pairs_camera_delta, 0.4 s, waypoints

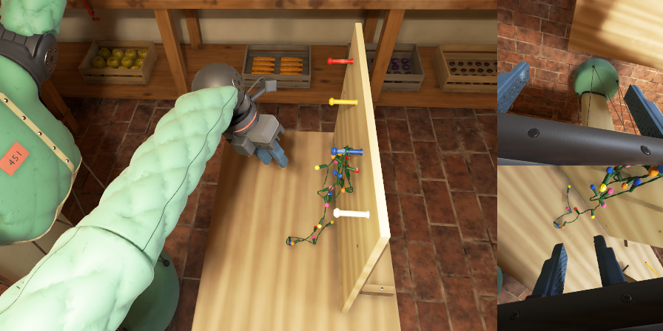R 53 -13 761, 50 55 67, 75 13 -65, 32. L 15 -424 809, 5 59 80, -10 80 -59, 110. Camera 1777, -6 -59 -80

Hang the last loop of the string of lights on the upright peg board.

R: position x=-17 y=+82 z=+91 rotation rx=+19.3 ry=+22.1 rz=+23.8 | L: position x=-1 y=+0 z=+0 rotation rx=+0.1 ry=+0.1 rz=-0.1
